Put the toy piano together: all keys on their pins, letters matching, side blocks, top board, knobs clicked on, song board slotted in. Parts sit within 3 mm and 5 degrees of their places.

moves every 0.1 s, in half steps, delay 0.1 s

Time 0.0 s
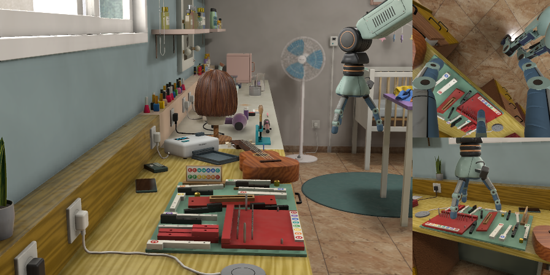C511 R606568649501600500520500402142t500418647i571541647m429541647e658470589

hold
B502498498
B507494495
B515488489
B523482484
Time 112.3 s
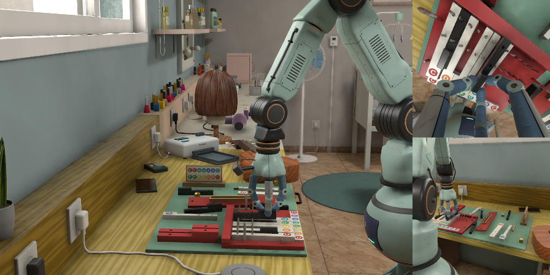C511 R538611588501600500507500600018t500482647i514509647m485508647e584476606

R500512500
R501514502
R501514502
R500510500
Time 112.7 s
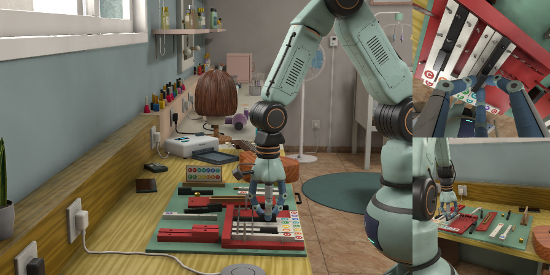C511 R538614588501600500507500600018t500482647i514508647m485508647e581478606

hold
R500502500
hold
hold
Rt500501500i501500500m500501500
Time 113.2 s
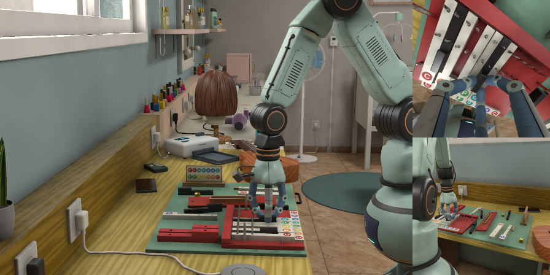C511 R538615588501600500507500600018t500482647i514508647m485508647e580478605

Rt500501500i501500500
Rt500499500m499500500
Rt500497500i503501500m497501500
Rt500495500i504502500m495502500
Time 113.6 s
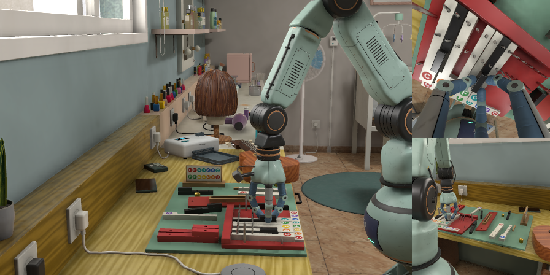C511 R538615588501600500507500600020t500481647i515509647m485509647e581478605

Rt500495500i506503500
Rt500495500i504502500m497502500
Ri502501500
Rt500500499
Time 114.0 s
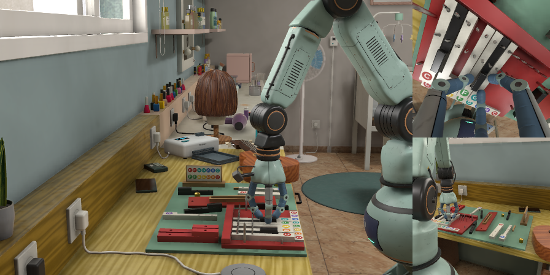C511 R538615588501600500507500600031t500475647i520511647m480511647e580478605

Rt500501500
Rt500502500
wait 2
R500484500t500494500i506504500m495503500
R500468504i507504500
R506464524i504503500
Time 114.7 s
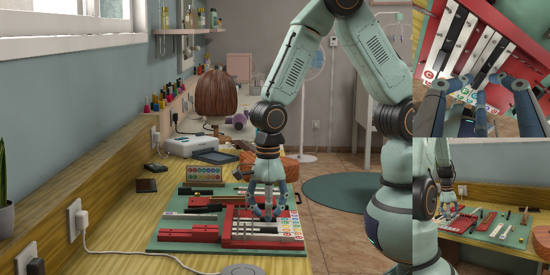C511 R538613588501600500507500600037t500474647i523513647m477513647e581478606

R511470548
R516482579
R522494603
R525500613501502502500
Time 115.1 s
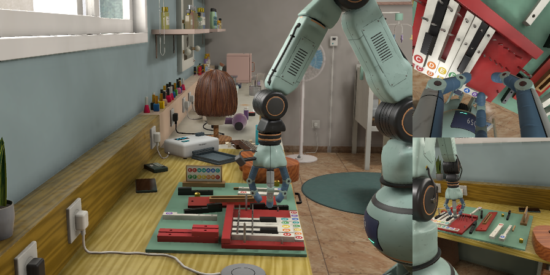C511 R541607602501600500507500600043t500471647i525515647m475514647e588474611

R525500613
R527500617
R525500618
R525500618
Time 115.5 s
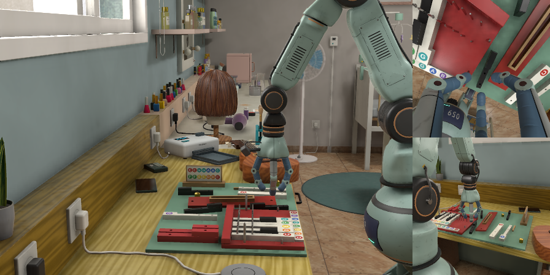C511 R546607626500600499508501600043t500471647i525515647m475514647e593471618

R526500619
R526500619503502501500
R525504618
R524516607
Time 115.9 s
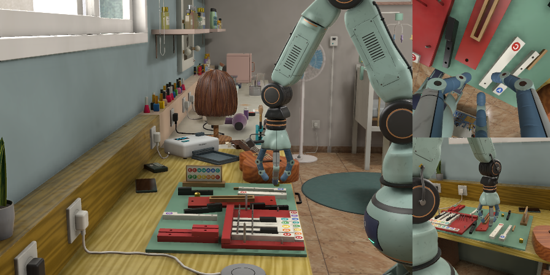C511 R551607652500600499508501600043t500471647i525515647m475514647e593472626

R520530595
R514534565
R506530533
R502516512
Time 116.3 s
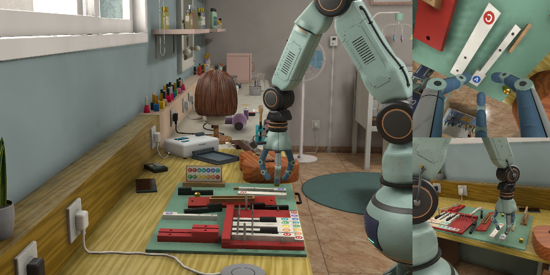C511 R555613669500600499509501600043t500471647i525515647m475514647e589476636

hold
hold
hold
hold
hold
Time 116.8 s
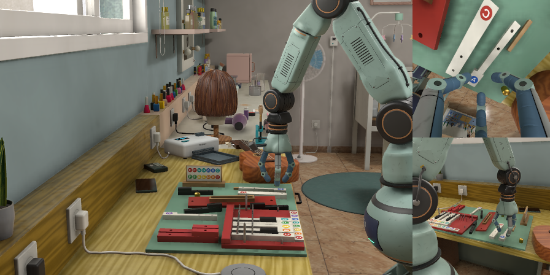C511 R555614670500600500508500600043t500471647i525515647m475514647e588477637

hold
R498508496
R496512493
R497512495
R498510496
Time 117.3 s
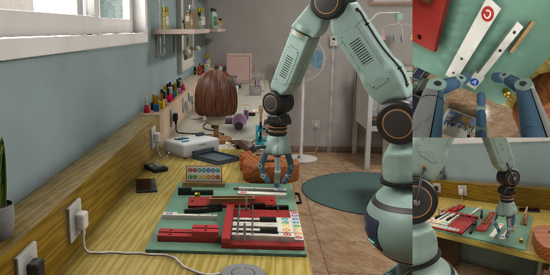C511 R555616669500600500509500600043t500471647i525515647m475514647e587478638

R499512498
R500516500
R500520500
R500518500
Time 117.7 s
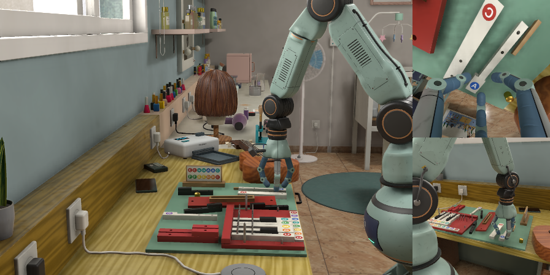C511 R555619669500600500508500600043t500471647i525515647m475514647e585479639

R500512500
R500506500
hold
hold
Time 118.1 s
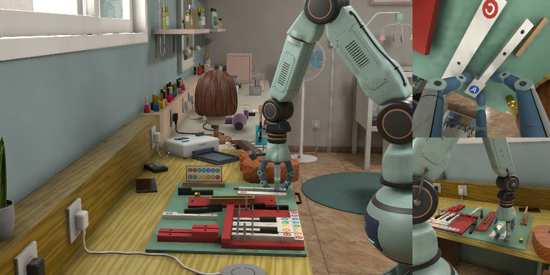C511 R555621669500600500509500600043t500471647i525515647m475514647e583481640

Rt500507500i494496500m506497500
hold
R500502500t500505500
Rt500503500
Rt500504499i498498499m504497499
